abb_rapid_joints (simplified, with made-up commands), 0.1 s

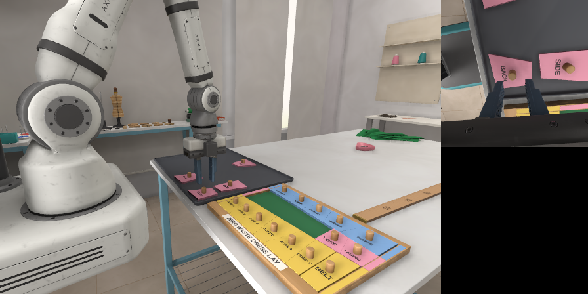R joints -9 22 142 0 16 104, 379 51 57, 0 0 -100, 100 -9 0, 30. Torso joints 488. Base. Camera 54 -505 318, 54 80 -25, 83 -56 0
MoveAbsJ [-9.0,22.0,142.1,0.4,15.8,104.0], v10, fine, tool0;
g_MoveTo 30.3;
Set_torso [488.4];
Set_base [0.0,0.0,0.0];

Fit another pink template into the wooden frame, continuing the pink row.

MoveAbsJ [-10.1,23.7,142.3,1.9,13.9,103.7], v150, fine, tool0;
Set_base [-0.2,0.0,0.0];
